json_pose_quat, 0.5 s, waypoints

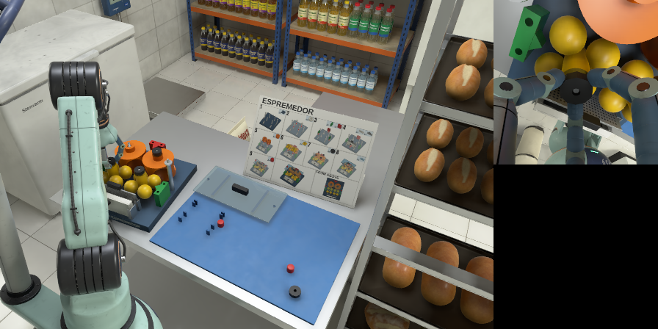R 350 368 145, 0 0 -100, 13 -99 0, 28, tips 0 -21 146, 19 11 146, -20 11 146. Base. Camera -308 -531 1022, 65 37 -66, 50 -87 1
{"arm": {"position": [0.350, 0.368, 0.145], "rotation": [0.002, -0.998, -0.067, -0.001], "gripper": 0.028, "thumb": [0.000, -0.021, 0.146], "index": [0.019, 0.011, 0.146], "middle": [-0.020, 0.011, 0.146]}, "base": [0.000, 0.000, 0.000]}

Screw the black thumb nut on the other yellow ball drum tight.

{"arm": {"position": [0.351, 0.368, 0.145], "rotation": [0.002, -0.975, 0.223, 0.000], "gripper": 0.037, "thumb": [0.000, -0.026, 0.146], "index": [0.022, 0.012, 0.146], "middle": [-0.023, 0.013, 0.146]}}
